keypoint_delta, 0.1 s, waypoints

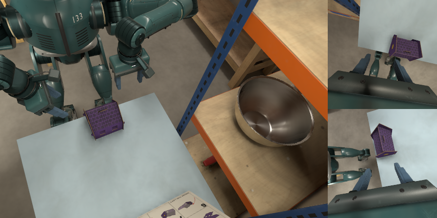R -219 621 356, 37 91 20, 47 0 -88, 66. L -17 610 458, 2 100 0, -88 1 -47, 66. Base. Camera 824, 14 85 51, 99 -16 0

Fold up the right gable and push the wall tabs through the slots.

done
